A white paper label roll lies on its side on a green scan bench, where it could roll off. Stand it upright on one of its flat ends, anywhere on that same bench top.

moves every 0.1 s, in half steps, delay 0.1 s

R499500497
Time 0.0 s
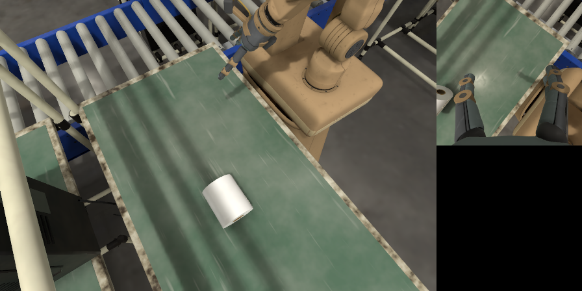C565 R505606362446583517531500595106t500437622i510562623m490562623e580552379

R499502490495502497500t500505500i500495500m500495500
R497506477488502493500
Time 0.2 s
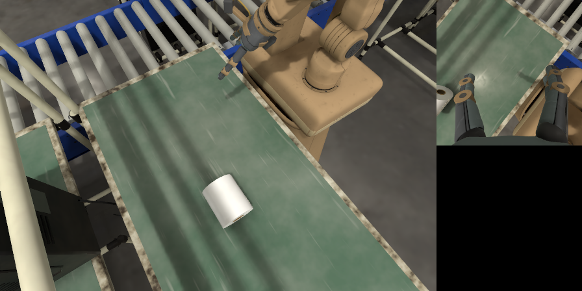C565 R505606362447583516531502595106t500437622i510561623m490561623e580552379

R495512462480504488500
R493516449473506483500t500503501i500498501m500498501
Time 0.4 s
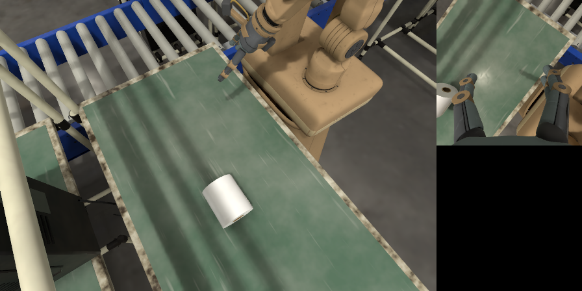C565 R504607358451587510533507594101t500441623i510557624m490557624e578552378

R493518442470506480500t500511503i500492502m500492502
R493520439468508480500t500502500i500498500m500498500
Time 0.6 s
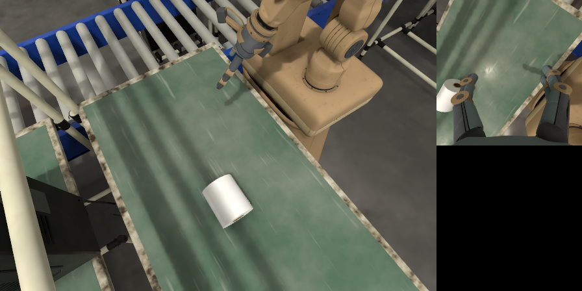C565 R504609353456590504535513593100t500442623i510557624m490557624e576552377

R492522436468508480500t500508501i500493501m500493501
R493524435468506480500t500513501i500489501m500489501
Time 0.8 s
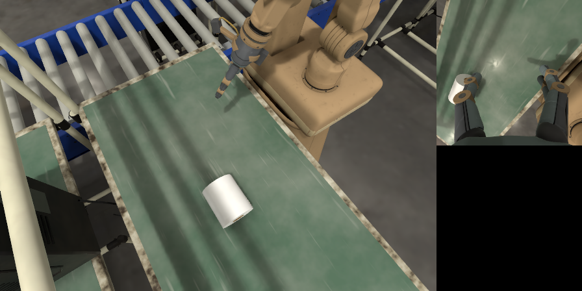C565 R503611346463593494540521589091t500447624i510553625m490553625e572552375

R494526433468506480500t500496499i500504499m500504499
R494526433469506481500t500492498
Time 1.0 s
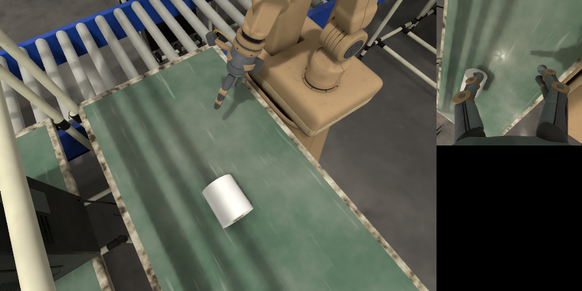C565 R502614339471594484544529585080t500453625i510548625m490548625e567553372

R492526432469506481500i500509498m500509498
R494526433467508482500
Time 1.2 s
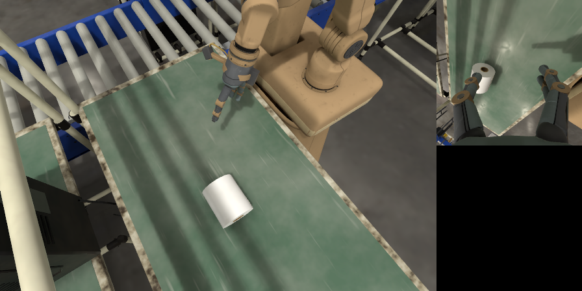C565 R502617331477594474548534581094t500446623i510554624m490554624e563554370

R495528436467508482500
R494530438468508480500
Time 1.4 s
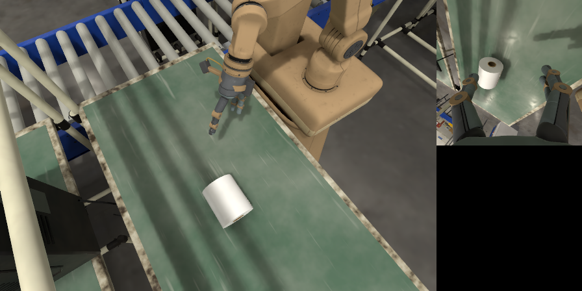C565 R501620324483591463553540574098t500443623i510556624m490556624e559556368

R495530439468508480500
R496532441468506480500
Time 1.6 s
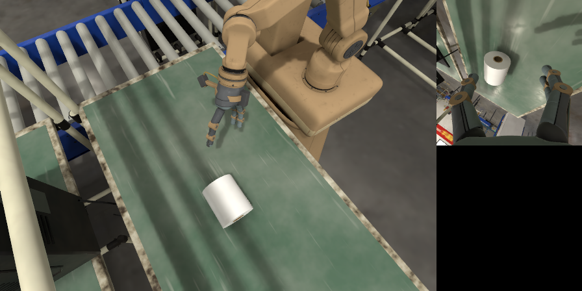C565 R500624315490586450560545566099t500443622i510556623m490556623e552560365

R497532444468506480500
R498534450467508482500
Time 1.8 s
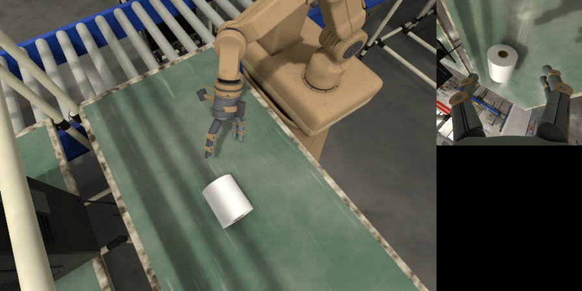C565 R500627309495580440565548559099t500443622i510557623m490557623e548563364

R500530458470508484500
R500524469478506486500
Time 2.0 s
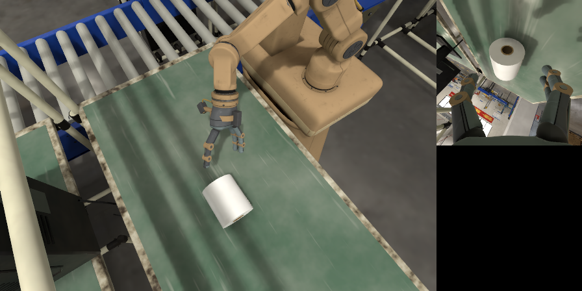C565 R500630305498574433569549553099t500443622i510557623m490557623e546564363

R499518478485504491500
R501512487490502494500
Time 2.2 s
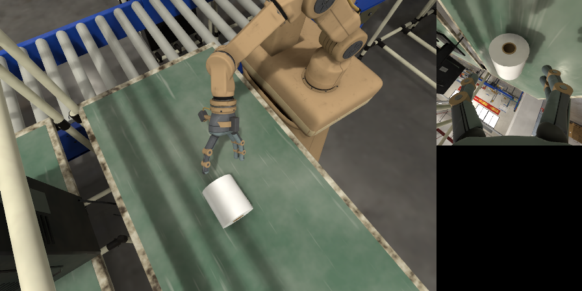C565 R500632301500568427573550547099t500443622i510557623m490557623e542568362

R502506492493500496500
hold
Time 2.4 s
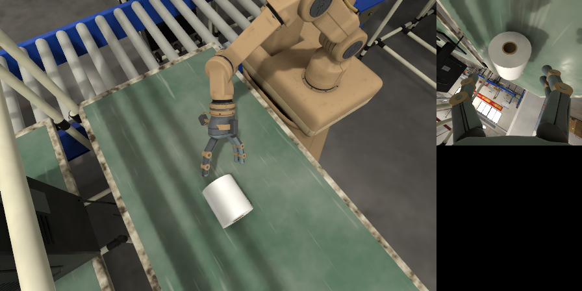C565 R500633300501566425574550545099t500443622i510557623m490557623e541569362

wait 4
R504500498
hold
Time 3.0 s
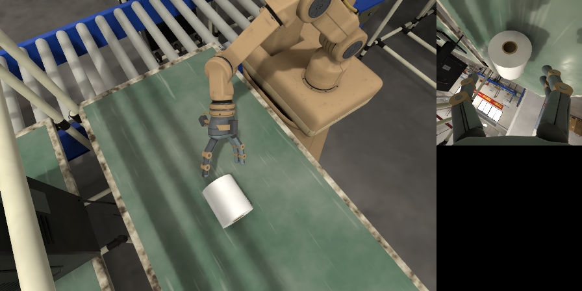C565 R500633300501566425574550545099t500443622i510557623m490557623e541569362

hold
R500504496
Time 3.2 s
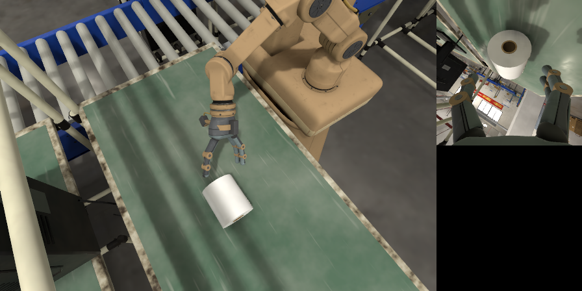C565 R500633300501566425574550545099t500443622i510557623m490557623e541569362

R503518480
R504532463
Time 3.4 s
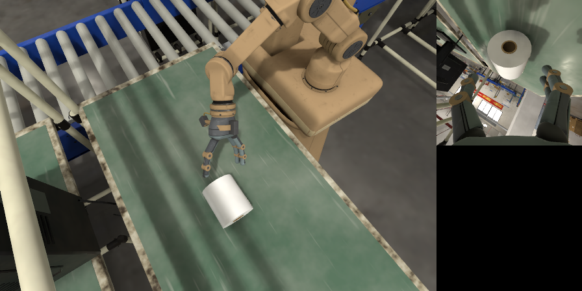C565 R500634299501566425574550545099t500443622i510557623m490557623e541570360

R506544452502500501500
R506548448
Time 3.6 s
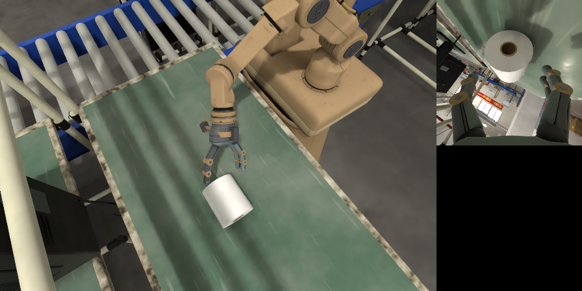C565 R501638295501566425574550546099t500443622i510557623m490557623e539573357

R504540455
R502528466
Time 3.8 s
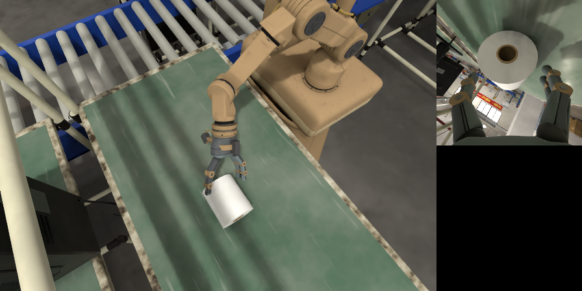C565 R501644289501567426574550546099t500443622i510557623m490557623e538577353

R502518478
R501512487
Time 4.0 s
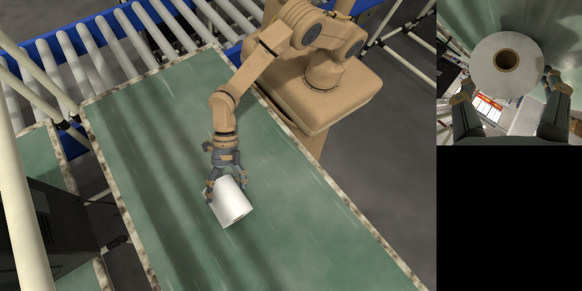C565 R501646286501567425574550546099t500443622i510557623m490557623e538578352

hold
hold
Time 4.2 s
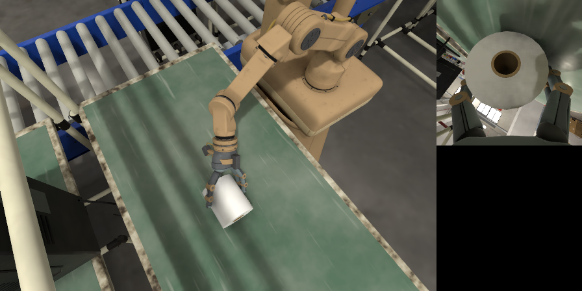C565 R501647285501567425574550546099t500443622i510557623m490557623e538579351

hold
R501500498t500506500i500495500m500495500
R502502497t500512500i500489500m500489500
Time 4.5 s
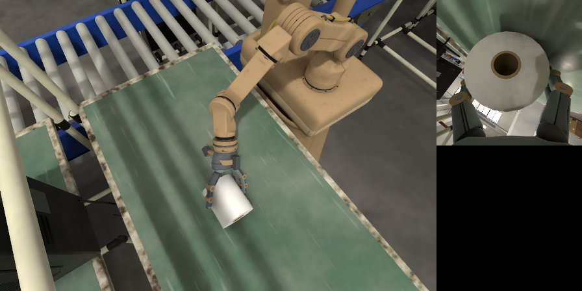C565 R501647285501567425574550546097t500444622i510556623m490556623e538579351

Rt500510500i500492500m500492500
Rt500504501i500498501m500498501
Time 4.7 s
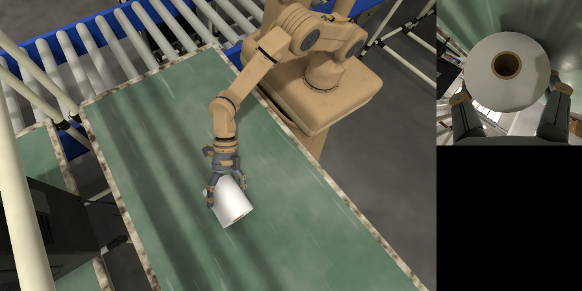C565 R501647285501567425574550546087t500449622i510550623m490550623e538580351

R501500498t500512502i500493502m500493502
Rt500523501i500484502m500484502
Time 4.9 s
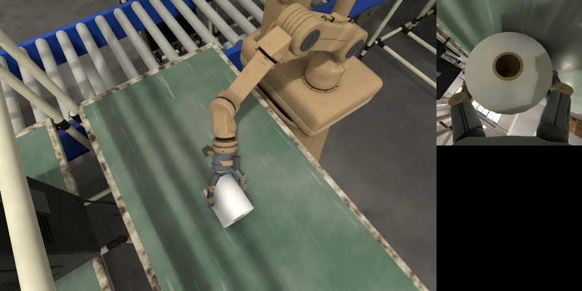C565 R501647285501567425574550546087t500449622i510550624m490550624e538580351

Rt500524501i500482502m500482502
R501498498t500526498i500480500m500479500
R501490498i500480500
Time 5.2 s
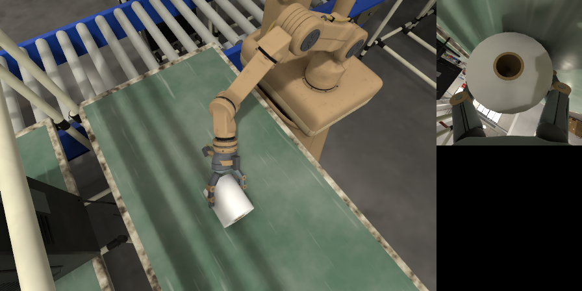C565 R501647285501566425574550546083t500451623i510549624m490549624e538580351

R501480498501500503500
R502476501498494511500i500479500m500478500
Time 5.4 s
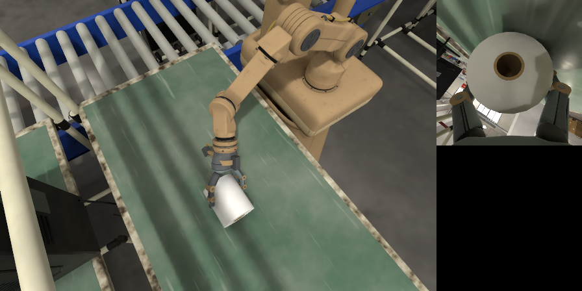C565 R501646285501567426574550546083t500453623i510550624m490550624e538578351

R502478501499488518500t500524499i500478500
R500476500497484524500
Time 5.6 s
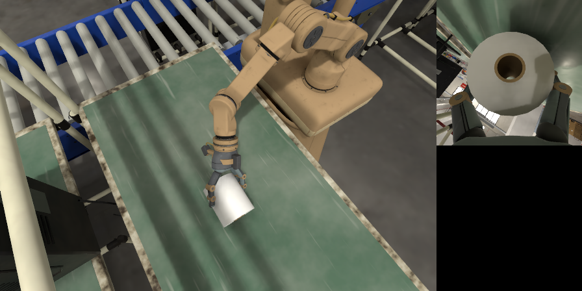C565 R501644285500566425571553547083t500453623i510550624m490550624e539578352

R501476498497480528500
R503480499498480529500
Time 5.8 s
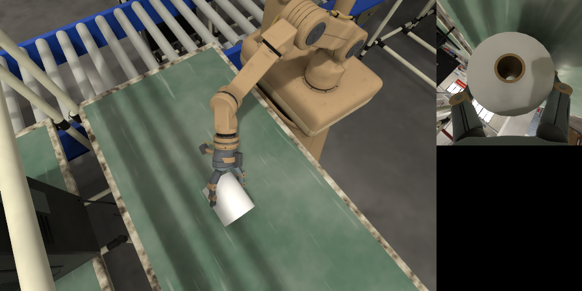C565 R501641285498565424560561551083t500453623i510550624m490550624e540575353

R503480499498480529500
R500482500498480529500
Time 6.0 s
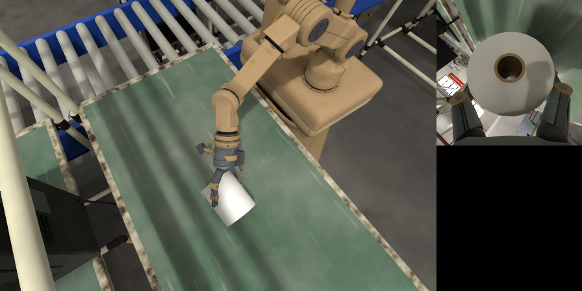C565 R501639285497565424548568556083t500453623i510550624m490550624e541574353

R500484500500480531500
R503486499500480531500
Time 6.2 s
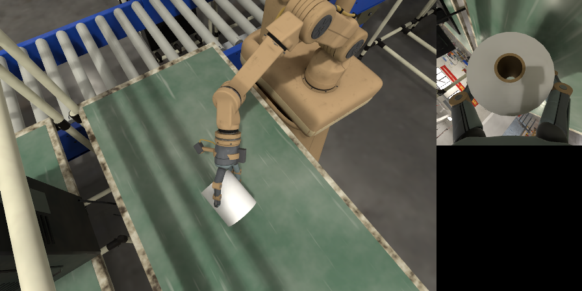C565 R501638285496564423539572558083t500453623i510550624m490550624e541574353

R503488499501480529500
R501488498501480529500
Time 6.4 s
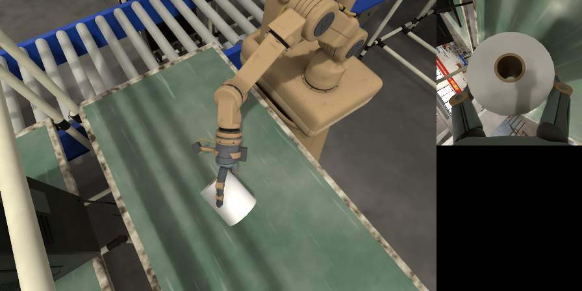C565 R501637285494564423522576561083t500453623i510550624m490550624e542572354

R501488498500480531500
R503490499502482532500
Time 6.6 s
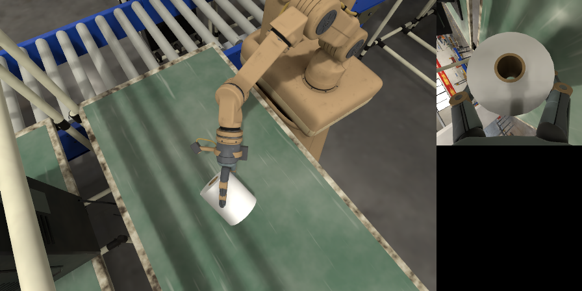C565 R501635284492563423508577563083t500453623i510550624m490550624e543571354

R503492499503482530500
R504492498503480530500
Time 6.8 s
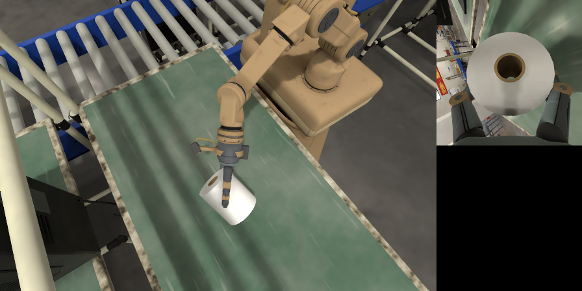C565 R501635284490563423498577563083t500453623i510550624m490550624e544571354

R503494499503480530500
R503496499505482531500
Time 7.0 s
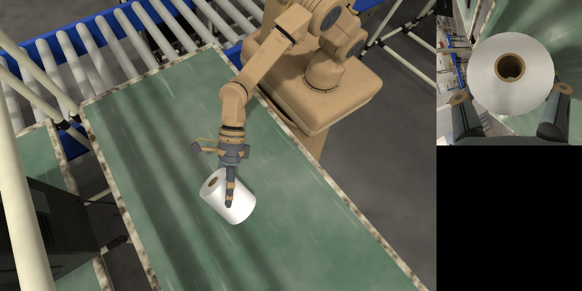C565 R501634284489563423480575563083t500453623i510550624m490550624e544570354

R503498499505482531500
R503498499506482529500
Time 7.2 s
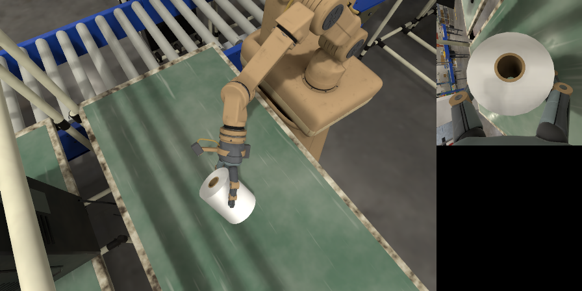C565 R501634284486562423467570563083t500453623i510550624m490550624e545569354

R503500499506482529500
R504500498506480529500
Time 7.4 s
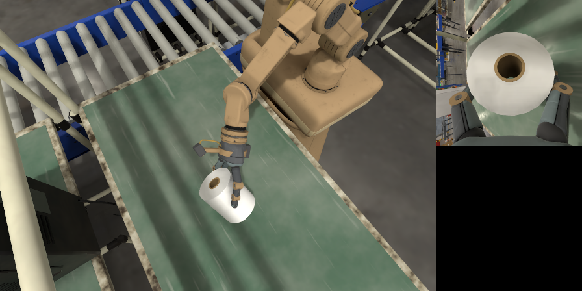C565 R501634284485562423458566562083t500453623i510550624m490550624e545569354

R504502498507480530500
R503504499507480530500
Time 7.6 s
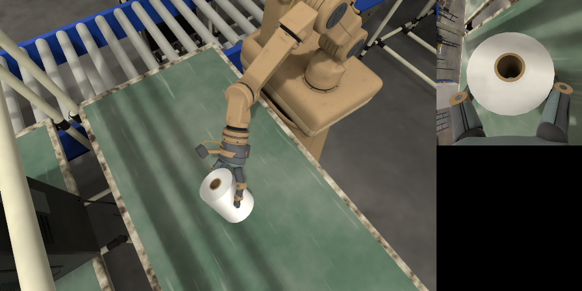C565 R501634284484562423446559560083t500453623i510550624m490550624e546569354

R503504499507482530500
R503506499508482529500
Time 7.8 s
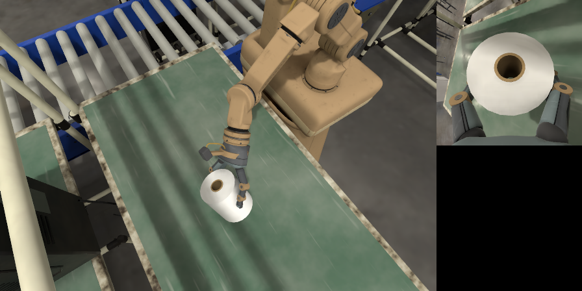C565 R501635284482562424432548556083t500453623i510550624m490550624e546569353

R504508500508480529500
R504508500508480529500
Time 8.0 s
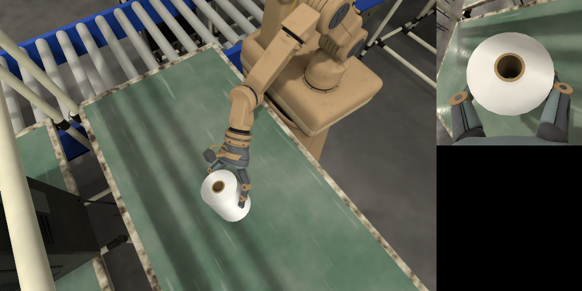C565 R501636284480563425424538552083t500453623i510550624m490550624e546569353

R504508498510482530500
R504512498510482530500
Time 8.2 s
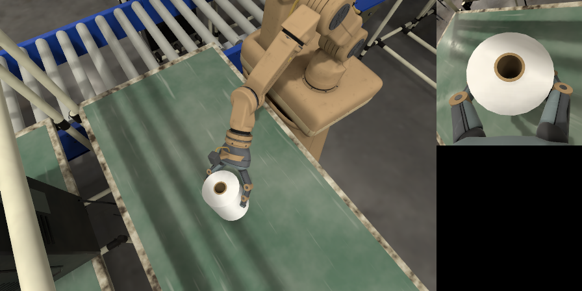C565 R501637284479563425418530548083t500452623i510550624m490550624e547569353

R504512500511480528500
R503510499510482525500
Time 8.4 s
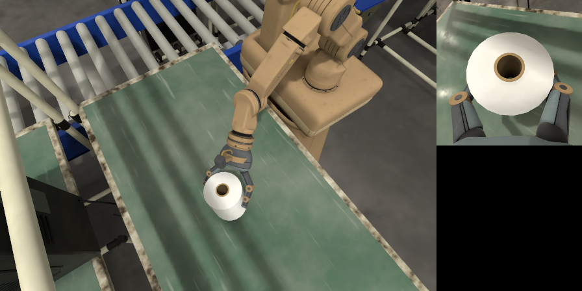C565 R502639283477564426411516542083t500452623i510550624m490550624e547569352

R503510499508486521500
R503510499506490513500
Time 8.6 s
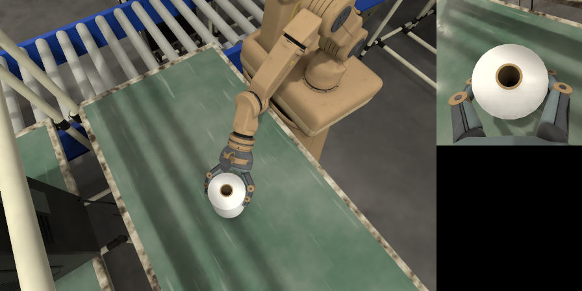C565 R502640283475564427407506536079t500453623i510546624m490549624e547570351

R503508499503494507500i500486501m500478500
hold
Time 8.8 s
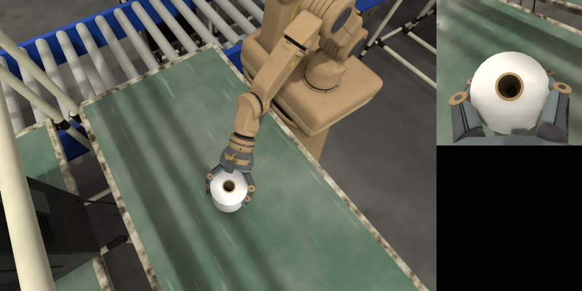C565 R502640284475564427406502534077t500455622i510544623m490548624e547570351

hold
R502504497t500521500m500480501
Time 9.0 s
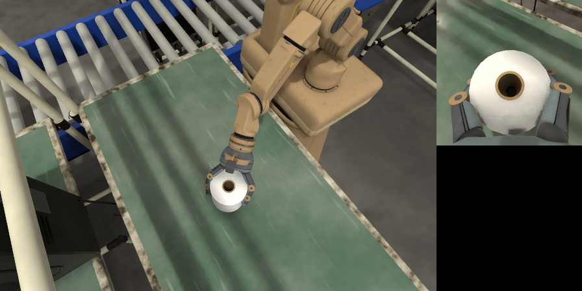C565 R502641284475564427406500533078t500454622i510545623m490548623e547570351

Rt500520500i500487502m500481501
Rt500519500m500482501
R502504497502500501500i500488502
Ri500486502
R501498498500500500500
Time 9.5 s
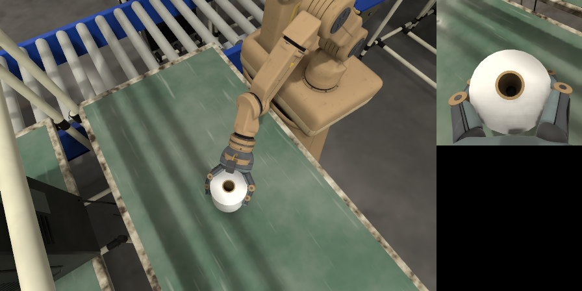C565 R502641284475564427405500533079t500454622i510546623m490549624e547570351

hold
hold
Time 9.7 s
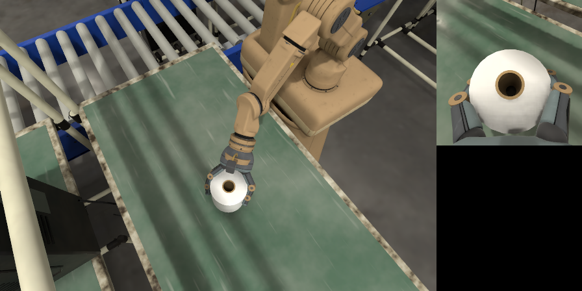C565 R502641284475564427405500532078t500454622i510546623m490548624e547570351

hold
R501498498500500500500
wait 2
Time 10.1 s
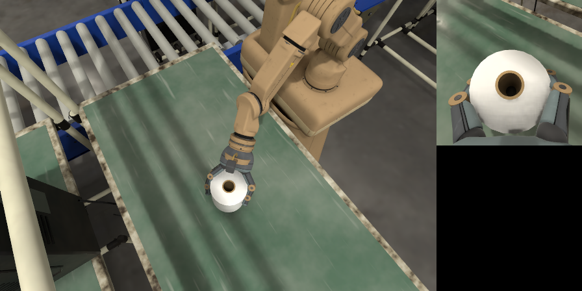C565 R502641284475563427405500532078t500454622i510546623m490548624e547570351

hold
R502500501t500517500i500488501m500484501
Rt500507501i500495501m500493501
Rt500499500i500501500m500501500
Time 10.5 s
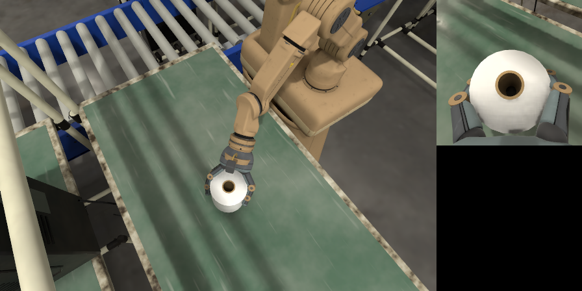C565 R502641284475563427405500532079t500454622i510546623m490548624e547570351

R501500498
Rt500499500i500502500m500502500
Rt500499500i500502500m500502500
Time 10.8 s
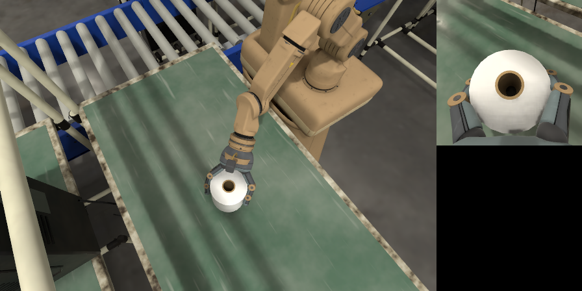C565 R502641284475563427405501533085t500451622i510549623m490551623e547570351

Rt500496501i500504501m500504501
Rt500489500i500511500m500508500
Rt500485499i500514499m500513499
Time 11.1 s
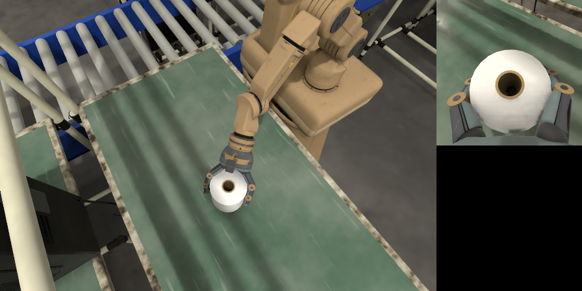C565 R502641284475563427405501533090t500448622i510552623m490554624e547570351

Rt500487499i500512499m500511499
Rt500494500i500508499m500508499
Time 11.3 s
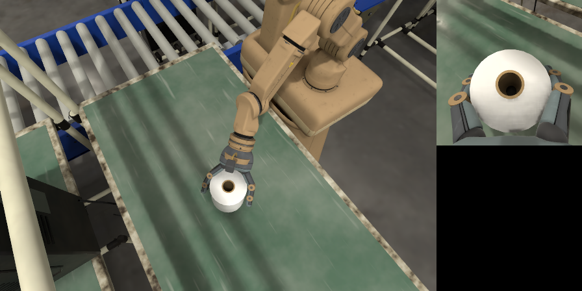C565 R502641284475563427405501533106t500438622i510562622m490563623e547570351

Rt500501501
Rt500506503i500499501m500499501
